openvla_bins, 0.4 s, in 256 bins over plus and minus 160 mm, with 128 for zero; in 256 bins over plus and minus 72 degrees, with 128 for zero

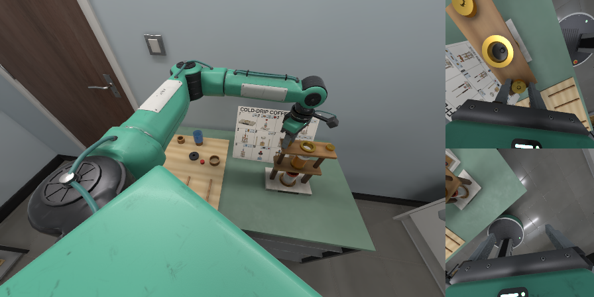R 512 165 293, 0 66 75, 78 47 -41, 110. L 257 -24 599, 1 66 75, -75 50 -43, 38. Base. Head 38 49. Camera 1479, 0 -66 -76

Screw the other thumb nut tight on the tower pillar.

128 128 128 128 128 128 255 128 128 128 127 72 65 89 128 128 128 128 128
